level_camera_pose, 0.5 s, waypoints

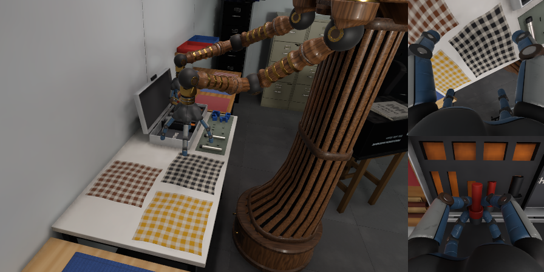R -119 701 1530, 0 100 0, -84 0 -55, 37, tips 0 -24 178, 24 2 177, 2 33 177, -34 -2 177. L -43 611 952, 0 100 0, 2 0 100, 195, tips 0 110 179, 110 0 179, 0 -110 179, -110 0 179. Base. Camera 1640, 3 53 85, 100 -6 0
R470675632500600500416500445037t500500500i500500500m500500500r500500500 L489653488500600500502500600195t500500500i500500500m500500500r500500500 B500500500

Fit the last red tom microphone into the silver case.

R467687637500600500416500445022t502508496i489490495m490490496r509510496
